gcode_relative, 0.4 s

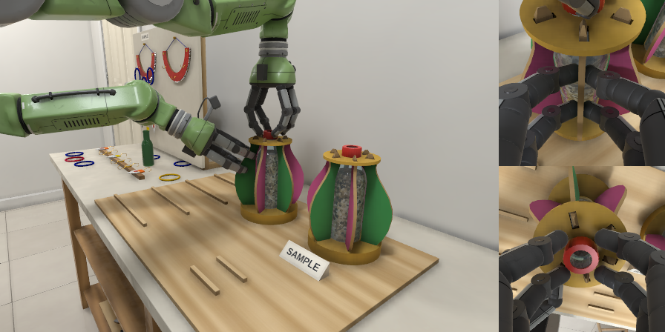R 665 -174 956, 0 0 -100, 16 -99 0, 22, tips 19 -19 146, 18 19 147, -18 19 146, -18 -19 147. L 623 -138 886, 63 -59 -50, -68 -73 0, 0, tips 18 6 145, 18 -8 146, -18 -8 146, -18 6 145. Base. Camera 117 -607 1066, 71 65 -27, 67 -74 1

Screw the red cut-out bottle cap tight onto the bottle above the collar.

T1 G91 G1 X-0.2 Y0.4 Z0.0 A0.0 B0.0 C0.0 S8.4
T1 M100 (thumb) 0.0 4.3 0.0
T1 M100 (index) 0.0 -4.6 0.0
T1 M100 (middle) 0.0 -1.0 0.1
T1 M100 (ring) 0.0 2.4 0.2
